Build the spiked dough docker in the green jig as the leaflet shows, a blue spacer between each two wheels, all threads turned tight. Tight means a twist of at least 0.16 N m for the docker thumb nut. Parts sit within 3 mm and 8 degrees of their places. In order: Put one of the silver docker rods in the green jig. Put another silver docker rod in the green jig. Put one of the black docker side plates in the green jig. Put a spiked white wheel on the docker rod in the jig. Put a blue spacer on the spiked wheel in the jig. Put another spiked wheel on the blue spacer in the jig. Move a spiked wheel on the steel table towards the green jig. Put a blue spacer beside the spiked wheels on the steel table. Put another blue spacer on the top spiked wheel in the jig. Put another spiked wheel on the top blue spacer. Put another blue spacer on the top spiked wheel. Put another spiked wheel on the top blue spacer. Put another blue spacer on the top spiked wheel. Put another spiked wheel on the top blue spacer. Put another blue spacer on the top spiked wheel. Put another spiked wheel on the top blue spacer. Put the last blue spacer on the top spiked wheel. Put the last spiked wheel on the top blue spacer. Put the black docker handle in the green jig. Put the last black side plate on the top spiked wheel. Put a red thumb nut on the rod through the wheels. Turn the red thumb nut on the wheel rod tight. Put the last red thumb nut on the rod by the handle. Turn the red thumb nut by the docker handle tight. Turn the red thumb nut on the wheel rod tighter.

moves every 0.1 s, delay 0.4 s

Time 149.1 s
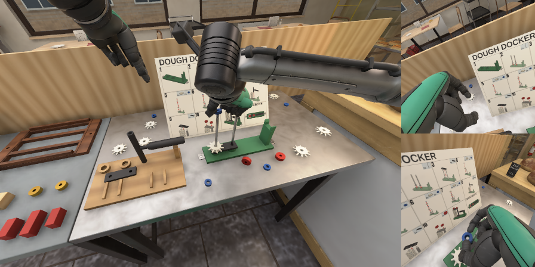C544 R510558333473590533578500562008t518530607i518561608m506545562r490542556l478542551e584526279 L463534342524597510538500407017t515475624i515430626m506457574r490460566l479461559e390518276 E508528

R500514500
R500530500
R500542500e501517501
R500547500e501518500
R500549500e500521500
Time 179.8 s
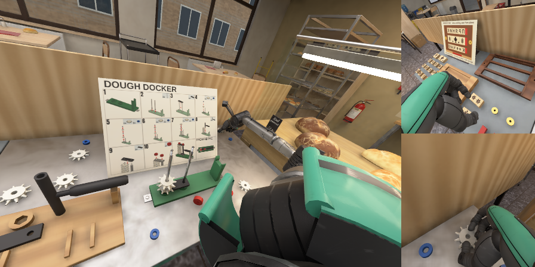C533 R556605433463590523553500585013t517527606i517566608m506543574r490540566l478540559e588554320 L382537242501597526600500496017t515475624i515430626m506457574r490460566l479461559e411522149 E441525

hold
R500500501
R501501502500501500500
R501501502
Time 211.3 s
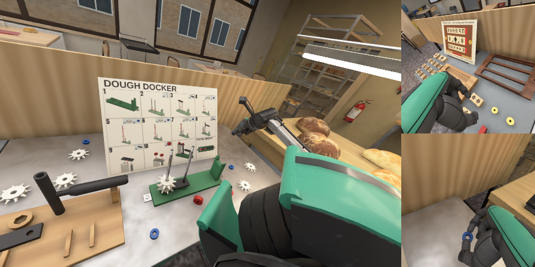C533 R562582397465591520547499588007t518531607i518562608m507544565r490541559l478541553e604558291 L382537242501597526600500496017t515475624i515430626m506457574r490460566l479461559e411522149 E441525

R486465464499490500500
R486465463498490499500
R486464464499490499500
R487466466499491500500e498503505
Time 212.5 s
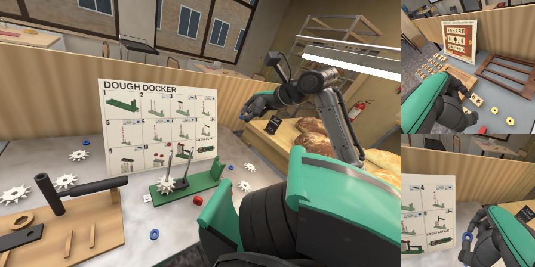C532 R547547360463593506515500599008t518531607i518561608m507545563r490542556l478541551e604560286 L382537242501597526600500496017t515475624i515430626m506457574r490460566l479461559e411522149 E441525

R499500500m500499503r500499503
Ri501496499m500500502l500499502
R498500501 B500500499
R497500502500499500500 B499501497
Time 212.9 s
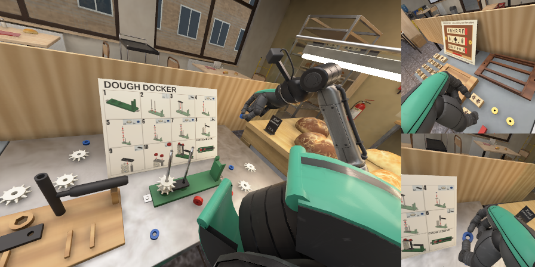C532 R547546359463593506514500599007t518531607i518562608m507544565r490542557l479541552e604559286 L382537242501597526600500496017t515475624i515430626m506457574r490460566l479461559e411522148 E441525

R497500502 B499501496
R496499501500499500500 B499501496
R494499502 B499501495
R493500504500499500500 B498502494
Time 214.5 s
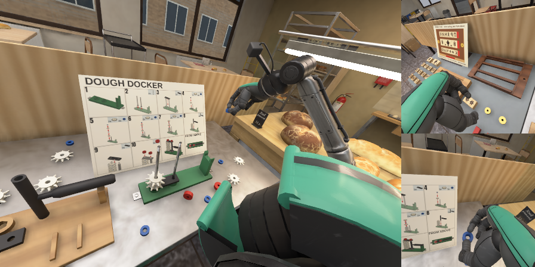C533 R534545365463593503506500600007t518531607i518562609m507544567r490541560l478540554e603553297 L382537242501597525600500496017t515475624i515430626m506457574r490460566l479461559e411522149 E441525

R480501506500496500500 B496505483
R479500506500496500500 B496505482
R478499506500496500500 B496505481
R478499506501496500500 B495505481
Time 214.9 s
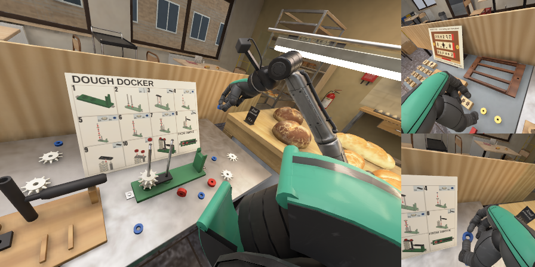C533 R526545367463593500502500600007t518531607i518562609m507544567r490541560l478540554e601551303 L382537242501597526600500496017t515475624i515430626m506457574r490460566l479461559e411522149 E441525

R477500506501497501500 B495505480
R475500505500496501500 B495505479
R475500505500496500500 B495505479
R474499505500496500500e486494519 B495506479
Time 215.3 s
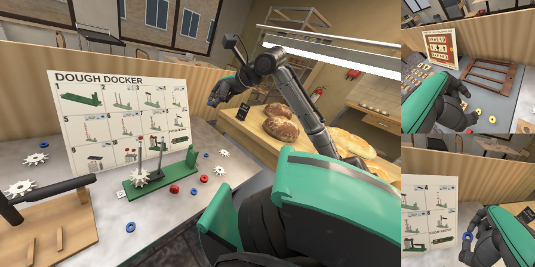C533 R517545370463593498496500600007t518531607i518562609m507544567r490541560l478540554e598547309 L382537242501597526600500496017t515475624i515430626m506457574r490460566l479461559e411522149 E441525

R474499504500496500500e486495518 B495506478
R473499504500495500500e486493517 B494506477
R472501504500495500500e486492516 B494506477
R472500504501495501500e484493516 B494506476
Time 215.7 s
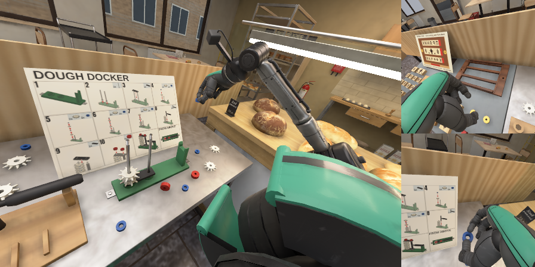C533 R506546372463593496490500599007t518531607i518562609m507544567r490541560l478540554e593544316 L382537242501597526600500496017t515475624i515430626m506457574r490460566l479461559e411522148 E441525

R471499502501495501500 B495506476
R470500502500496500500 B494506476
R470500502500495500500 B494507476
R470500501500495500500 B494507475
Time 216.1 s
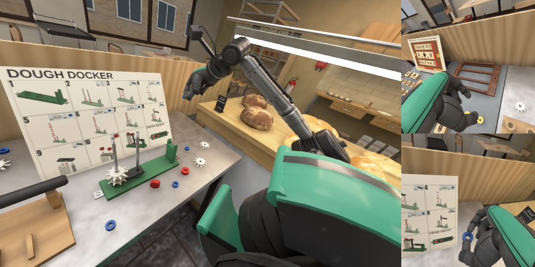C533 R494546374463593493482500598007t518531607i518562609m507544567r490541560l478540554e586541324 L382537242501597526600500496017t515475624i515430626m506457574r490460566l479461559e411522149 E441525

R470499500500495501500t500502500i501495497m500500501 B494507474
R469499500500495501500 B494506474
R469500500500495500500 B494507474
R469499500501495500500t500502498i500497498 B494507475
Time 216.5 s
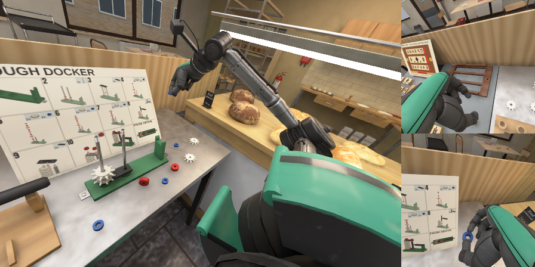C533 R482546375464593490475500597007t518531607i518562609m507544567r490541560l478540554e578538330 L382537242501597526600500496017t515475624i515430626m506457574r490460566l479461559e411522149 E441525

R468499499501495501500t500503498 B494507475
R469499497501495501500 B494506474
R469500497500495500500 B493507474
R469500497500495500500 B493507474
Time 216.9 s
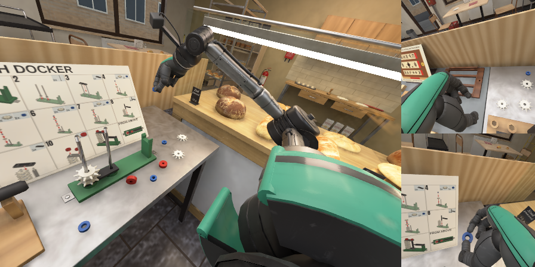C533 R468546375465593488468500595008t518530608i519561608m507544568r490541560l478540554e569535335 L382537242501597525600500496017t515475624i515430626m506457574r490460566l479461559e411522148 E441525

R469499496500495500500 B494507474
R469499495500495501500 B494507474
R469500495500495501500e478493505 B494507474
R470500494501495500500e476492504 B494506474
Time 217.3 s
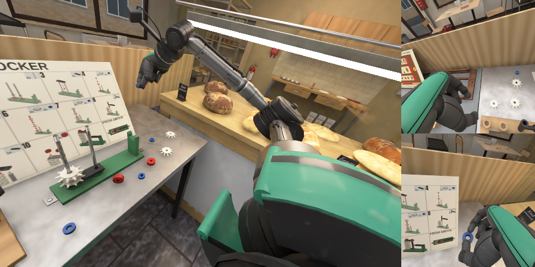C533 R455546374466593485461500592007t518530607i518561608m507544568r490541560l478540554e559532340 L382537242501597525600500496017t515475624i515430626m506457574r490460566l479461559e411522148 E441525

R470498494501495500500e476493503 B494506475
R470500493500495501500 B494507475
R470499492500495501500 B494507475
R471500492500496500500 B494507475
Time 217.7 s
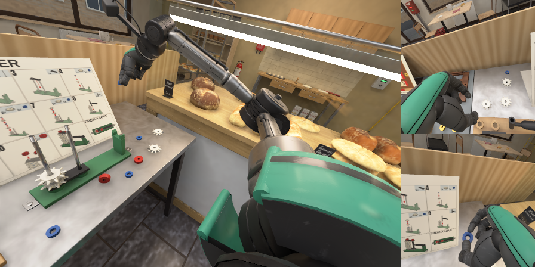C533 R442546372467593483454500589007t518530607i518561608m507544568r490541560l478540554e548530342 L382537242501597526600500496017t515475624i515430626m506457574r490460566l479461559e411522149 E441525

R472500492500496500500 B494506476
R473500492500495501500 B494506476
R473500491500495501500 B494506476
R473499491501496500500 B495506476
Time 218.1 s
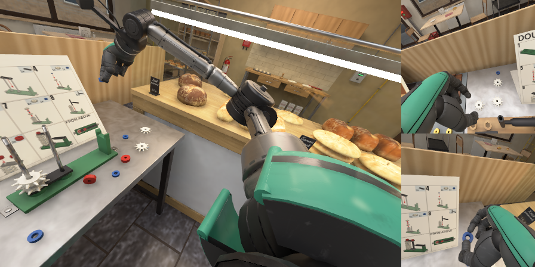C533 R429546369468593480447500585007t518530607i518561608m507544568r490541560l478540554e537528343 L382537242501597526600500496017t515475624i515430626m506457574r490460566l479461559e411522149 E441525

R474499490501496500500 B495506477
R475500491500496500500 B494506478
R476500490500496501500 B494506478
R477498489500496501500e480495494 B495506479
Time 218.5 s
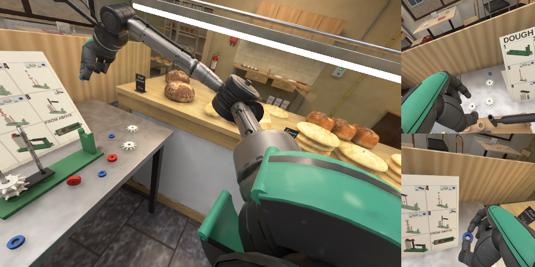C533 R417546365470593478441500581007t518530607i518561608m507544568r490541560l478540554e526527342 L382537242501597526600500496017t515475624i515430626m506457574r490460566l479461559e411522149 E441525

R477499490500496500500 B495506479
R477500490500496500500 B495505480
R479501490500496500500 B496505481
R480499490500496501500 B496505481
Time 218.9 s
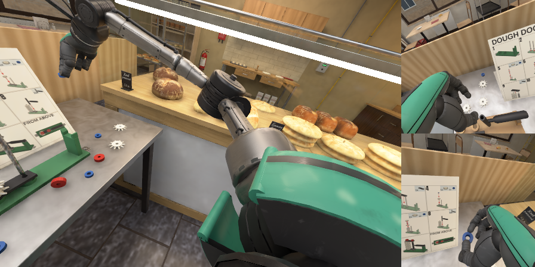C533 R407546361471593476436500577007t518530607i518561608m507544568r490541560l478540554e517526340 L382537242501597526600500496017t515475624i515430626m506457574r490460566l479461559e411522149 E441525

R480499490501496501500 B496505482
R482499490501497501500 B495504483
R483499490500497500500 B496504483
R484500491500497500500 B496504484
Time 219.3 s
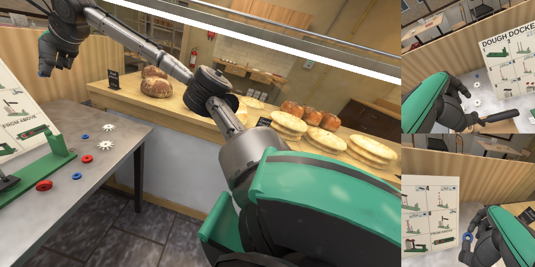C532 R397546357473593474432501573007t518530607i518561608m507544568r490541560l478540554e508526337 L381537242501597526600500496017t515475624i515430626m506457574r490460566l479461559e411522148 E441525

R484500491500497500500 B496504485
R484500491500497500500 B496504486
R486499491500498501500 B497504486
R487499491500498501500 B497503487
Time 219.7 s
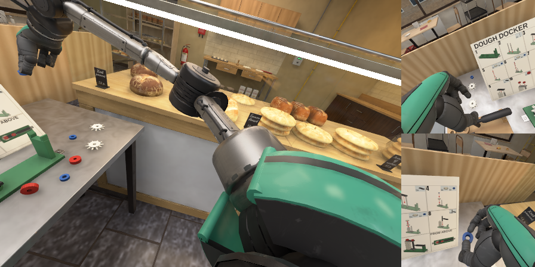C532 R390546353474593473428500570007t518530607i518561608m507544568r490541560l478540554e500526333 L381537242501597526600500496017t515475624i515430626m506457574r490460566l479461559e411522149 E441525

R488500493500498500500 B497503488
R489500493500498500500 B498503489
R490499493501498500500 B498503490
R491499493501498500500 B498502491
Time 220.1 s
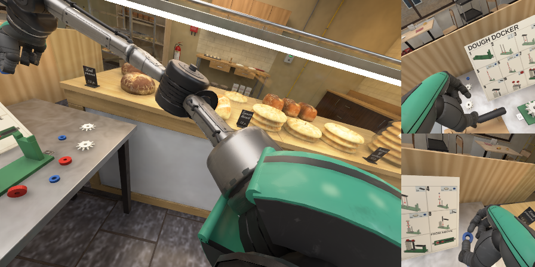C532 R383546349475593472426500567007t518530607i518561608m507544568r490541560l478540554e494525329 L381537242501597526600500496017t515475624i515430626m506457574r490460566l479461559e411522149 E441525

R492499495 B498502492
R494499495500499501500 B498502493
R494500496t499503498i500497500 B498502493
R495500496500499500500 B499501494
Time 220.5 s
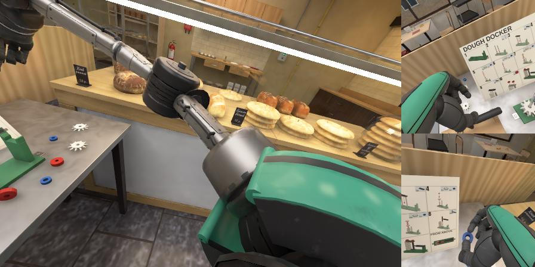C532 R379546346476593471423500564007t518530607i518561608m507544568r490541560l478540554e489525325 L381538242501597526600500496017t515475624i515430626m506457574r490460566l479461559e411522149 E441525

R495499497500499500500 B499501496
R496500497500499500500 B499501497
B499501497
R499499499
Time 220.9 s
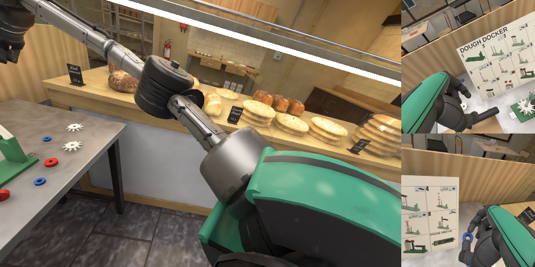C532 R376546344476593471423500563007t517531607i518562609m507544568r490541560l478540554e486525323 L381537242501597526600500496017t515475624i515430626m506457574r490460566l479461559e411522149 E441525

hold
hold
hold
E507500
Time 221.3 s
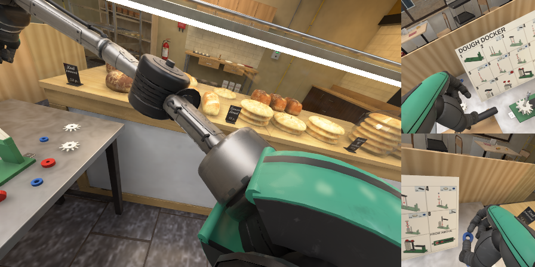C532 R375546344476593471422500563007t517531607i518562609m507544568r490541560l478540554e485525321 L381537242501597526600500496017t515475624i515430626m506457574r490460566l479461559e411522149 E441525

E528499
E558499
E592498
E621498
E641498
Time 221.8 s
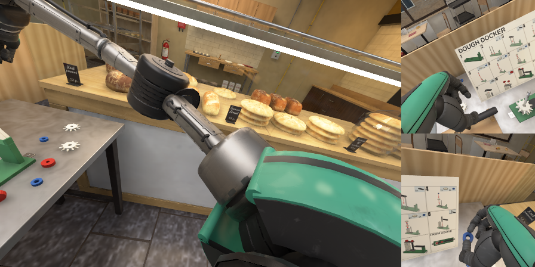C533 R377546345476593471423500564007t517531607i518562609m507544568r490541560l478540554e486525321 L382537243501597526600500495017t515475624i515430626m506457574r490460566l479461559e410522150 E442525

E650498
Rt501502499i501496498 E647498
E632498
E606499
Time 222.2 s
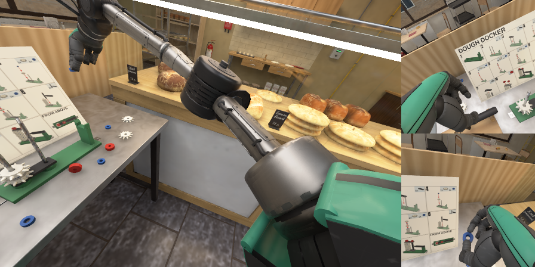C537 R430545383467593482453500588007t517531607i518562609m507544568r490541560l478540554e522523319 L396536287511597523590500457017t515475624i515430626m506457574r490460566l479461559e387520189 E464525

E572499
hold
hold
hold
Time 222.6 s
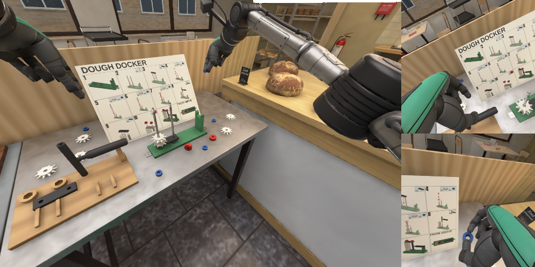C540 R528544395463593504510500600007t518531607i518562609m507544568r490541560l478540554e569522291 L446535334522597513551500414017t515475624i515430626m506457574r490460566l479461559e384519259 E499524

hold
hold
hold
hold
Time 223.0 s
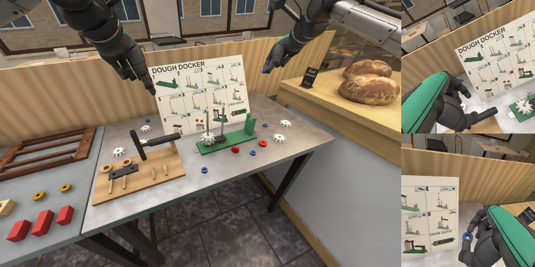C540 R558544388464593510527500596007t518531607i518562609m507544568r490541560l478540554e580522278 L466535342524597509535500406017t515475624i515430626m506457574r490460566l479461559e392519279 E510524

R495500497500501500500
R489502492500503500500
R479504485500506501500
R470506478500509501500i501496497
R462507472500511501500t500503498i501495497
R457508469500513501500m500500499r500501499l500500499
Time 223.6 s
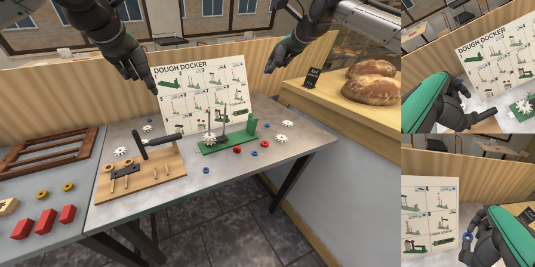C540 R557544387464593511529500596007t518531607i518562609m507544568r490541560l478540554e582522276 L467535342524597509535500406017t515475624i515430626m506457574r490460566l479461559e392519279 E510524

R454509468500513501500t500504498m500500498r499501498l500501499e502495498
R454509468500513501500t500505498i501494497m500500497l500501498e495491501
R454509468500513501500t500506497m500500497r500501498
R454509469500513501500m500501498r500501498l500501498
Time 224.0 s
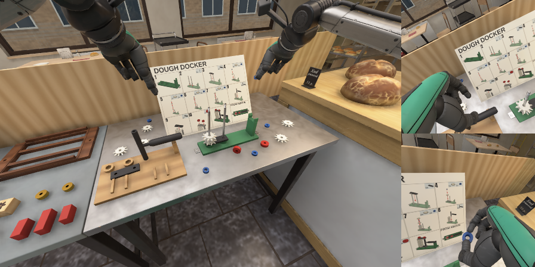C540 R543547377465592517542499591007t518531607i518561608m507544568r490541560l478540554e589523273 L467535342524597509535500406017t515475624i515430626m506457574r490460566l479461559e392520279 E510524

R455509470499513501500m500501498
R460508473499512501500
R472511481500508501500
R485513490500504500500t500505497
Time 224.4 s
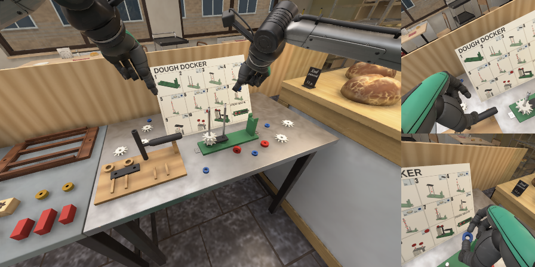C540 R524551364467591525559499581007t518531607i518561608m507544564r490543557l478541552e586520274 L467535342524597509535500406017t515475624i515430626m506457574r490460566l479461559e392520279 E510524

R494509496t499503498i500496498m500500501l501500501
Rt499502498m500499502r500499502l501499502
Rm500499503
Rm500499503r500499503l501499502
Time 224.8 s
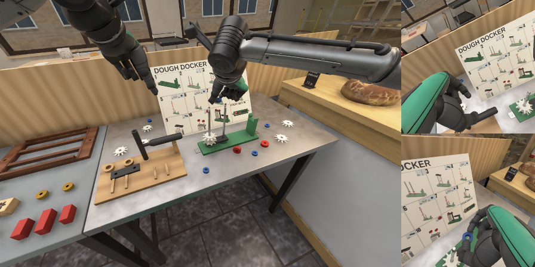C540 R510555355470591530570500571008t518531607i518561608m507545563r490543556l478542551e579520278 L467535342524597509535500406017t515475624i515430626m506457574r490460566l479461559e392520279 E510524

Ri501496498
R498500500
R496501500e496497501
R494501500
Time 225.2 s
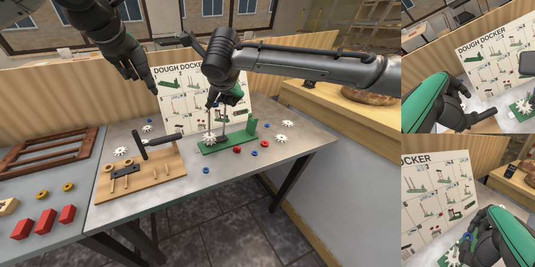C540 R509557355470591530571500571007t518531607i518562608m507544566r490542559l479541553e578521278 L467535342524597509535500406017t515475624i515430626m506457574r490460566l479461559e392519279 E510524

R494500501
R494500501
R495500501
R494501501
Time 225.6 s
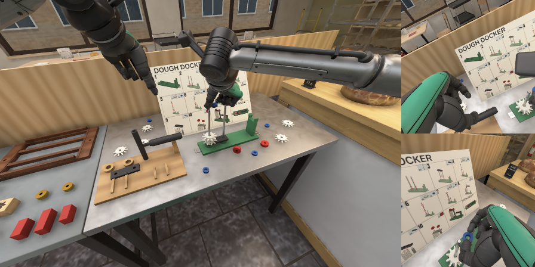C540 R508557355470591530571500571007t518531607i518562608m507544567r490542560l479541554e577520278 L467535342524597509535500406017t515475624i515430626m506457574r490460566l479461559e392519279 E510524

R494501501
hold
hold
R500501499
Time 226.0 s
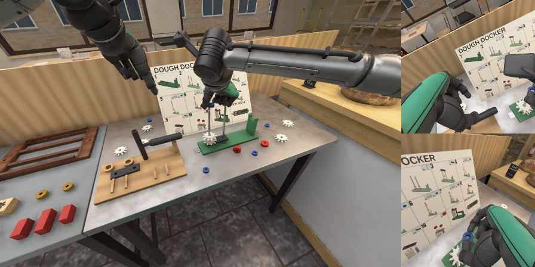C540 R505557355470591530571500571007t518531607i518562608m507544567r490542560l479541554e574520279 L467535342524597509535500406017t515475624i515430626m506457574r490460566l479461559e392519279 E510524

R500504499
R500506500
R500506500
hold
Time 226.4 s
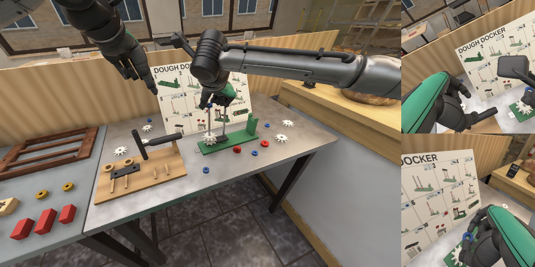C540 R504557355470591530571500571007t518531607i518562608m507544567r490542560l479541554e574520279 L467535342524597509535500406017t515475624i515430626m506457574r490460566l479461559e392519279 E510524

hold
hold
R500512500
R500525500
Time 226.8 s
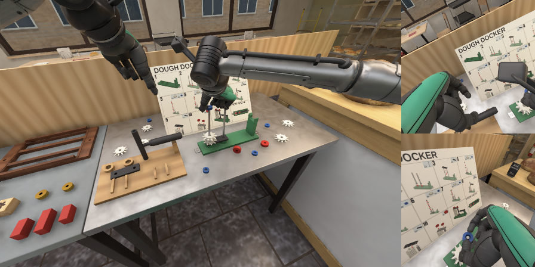C540 R504560355470591530571500571007t518531607i518562608m507544567r490542560l479541554e574521279 L467535342524597509535500406017t515475624i515430626m506457574r490460566l479461559e392519279 E510524

R500536500e501513502
R500541500e500515502
R500542499e500517502
R500538499e499517502
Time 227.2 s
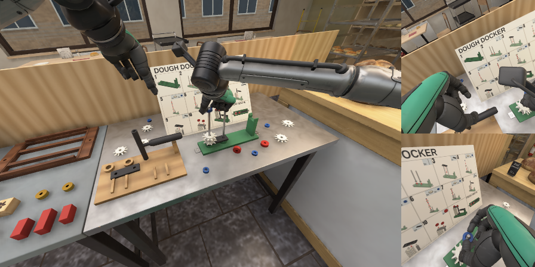C540 R504565356470591530570500571007t518531607i518562608m507544567r490542560l479541554e574524280 L467535342524597509535500406017t515475624i515430626m506457574r490460566l479461559e392519279 E510524

R500529499e499514501
R500520500e498509501
R500510500
hold
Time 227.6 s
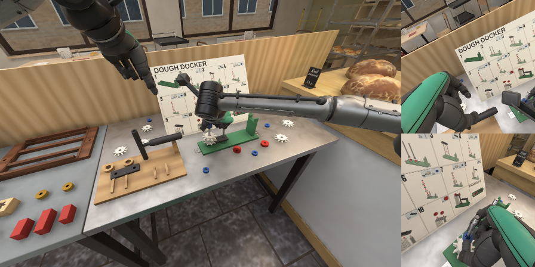C540 R504582355470591530570500571007t518531607i518562608m507544567r490542560l479541554e574531281 L467535342524597509535500406017t515475624i515430626m506457574r490460566l479461559e392519279 E510524

hold
Rt500501499i500497498m500500501l500500501
Ri500499500l500500501
Rt500499500i500501500m500500499l500500499
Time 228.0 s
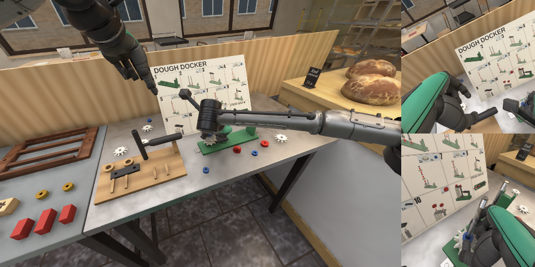C540 R504588356470591530570500571007t518531607i518562608m507544567r490542560l479541554e574533281 L467535342524597509535500406017t515475624i515430626m506457574r490460566l479461559e392519279 E510524

Rt500498500m500500499l500500499
Rt500497500i500502500
Rt499494501i499507500m500500503r500500502l500500502
Rt499495500i499507500m500500505r500498503
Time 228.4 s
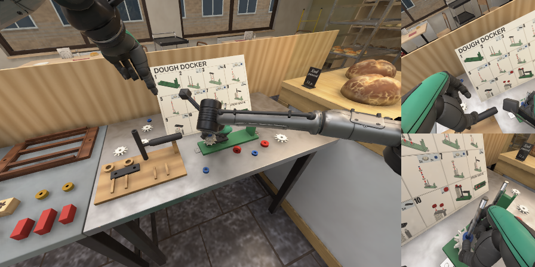C540 R504588356470591530570500571007t518531607i518562608m507544567r490542560l478541554e574533281 L467535342524597509535500406017t515475624i515430626m506457574r490460566l479461559e392519279 E510524

Rm500500506r500499505
Rr500499503l500500502
Rm500500503r500500502
R500498499r500500502l500500502
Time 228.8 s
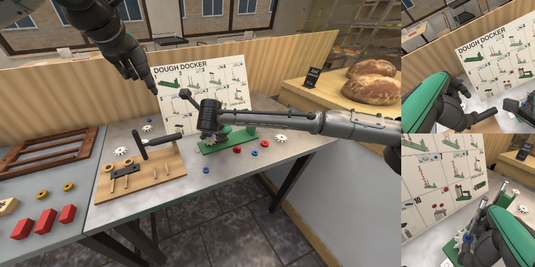C540 R504588356470591530570500571016t517525607i517568608m507544569r490541562l478540555e574533281 L467535342524597509535500406017t515475624i515430626m506457574r490460566l479461559e392519279 E510524

R503492494
R506485489
R509483482l501499501
R509486478
R506493484
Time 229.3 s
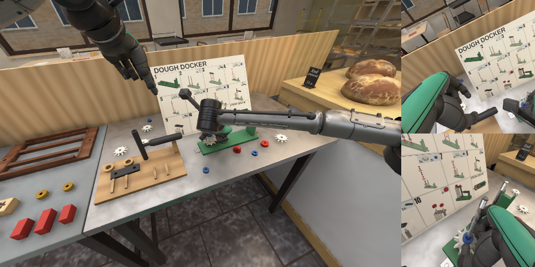C540 R504587355470591530570500571018t517524607i517570608m507544574r490540566l478540558e574533280 L467535342524597509535500406017t515475624i515430626m506457574r490460566l479461559e392519279 E510524

Rl500499501
hold
hold
hold
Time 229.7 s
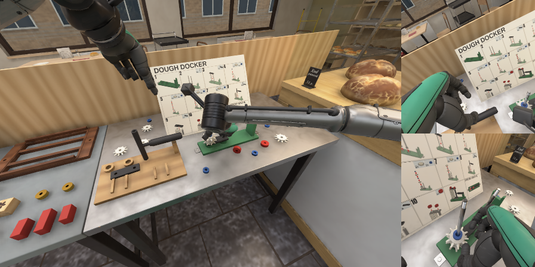C540 R508581348470591530570500571018t517524607i517570608m507544574r490540566l479540559e581530278 L467535342524597509535500406017t515475624i515430626m506457574r490460566l479461559e392519279 E510524

hold
hold
hold
hold
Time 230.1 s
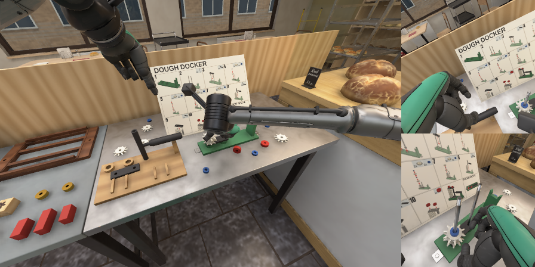C540 R508581347470591530570500571018t517524607i517570608m507544574r490540566l478539560e581530278 L467535342524597509535500406017t515475624i515430626m506457574r490460566l479461559e392519279 E510524

Lt500501500i499499500
Lt500508501i499491501
Lt500520502i499478501
Lt500530500i500471499
